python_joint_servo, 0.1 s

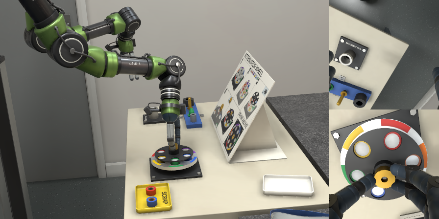R joints -29 19 56 -32 -98 -54, 498 -57 86, 1 1 -100, 9 100 1, 18, tips 0 -19 144, 12 16 146, -12 15 145. L joints 34 -11 109 -39 -91 -101, 309 457 186, 0 0 -100, -43 90 0, 126, tips 0 75 145, 12 -74 147, -12 -74 147. Torso joints 835. Base. Camera 570 -1539 743, -6 94 -34, 100 4 -7
right.servo_j([-0.504, 0.336, 0.975, -0.565, -1.710, -0.940])
right.gripper.move(0.018)
right.move_thumb(0.000, -0.019, 0.144)
right.move_index(0.012, 0.016, 0.146)
right.move_middle(-0.012, 0.015, 0.145)
left.servo_j([0.590, -0.193, 1.898, -0.688, -1.583, -1.763])
left.gripper.move(0.126)
left.move_thumb(0.000, 0.075, 0.145)
left.move_index(0.012, -0.074, 0.147)
left.move_middle(-0.012, -0.074, 0.147)
torso.move(0.835)
base.move(0.000, 0.000, 0.000)

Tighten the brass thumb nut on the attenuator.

right.servo_j([-0.436, 0.452, 0.796, -0.254, -1.895, -0.379])
right.gripper.move(0.003)
right.move_thumb(0.000, -0.003, 0.138)
right.move_index(0.012, 0.003, 0.141)
right.move_middle(-0.012, 0.005, 0.141)
left.servo_j([0.592, -0.193, 1.899, -0.687, -1.583, -1.764])
